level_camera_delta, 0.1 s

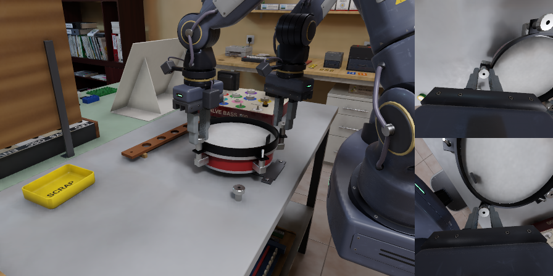R 197 263 699, -1 100 0, -62 -1 79, 25. L -16 263 605, 0 100 0, 66 0 75, 23. Base. Camera 369, 0 40 91, 100 -1 0

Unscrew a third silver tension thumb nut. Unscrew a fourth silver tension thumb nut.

R500501501500499500490 L500500501500500500491 B500500500
